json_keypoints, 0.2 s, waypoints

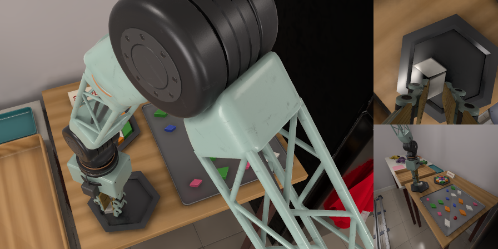R 658 306 41, 0 0 -100, -71 -70 0, 26. Camera 184 319 1026, 53 -25 -81, -38 -92 4
{"arm": {"points": [658.0, 305.9, 161.5, 674.4, 322.2, 41.5, 641.5, 289.8, 41.5]}}

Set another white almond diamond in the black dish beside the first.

{"arm": {"points": [658.2, 306.8, 160.4, 679.2, 327.5, 40.3, 636.2, 285.2, 40.6]}}
